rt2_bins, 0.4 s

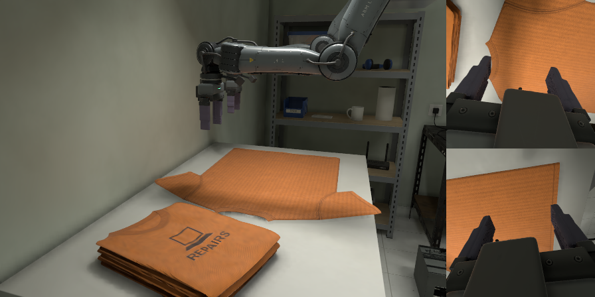R 594 -225 219, 0 0 -100, 5 -100 0, 89. L 522 238 245, 0 0 -100, -3 -100 0, 87. Base. Camera 132 1257 459, 31 -91 -26, -94 -33 1

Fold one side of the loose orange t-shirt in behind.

0 105 123 100 128 128 141 38 113 123 93 128 128 122 35 128 128 128
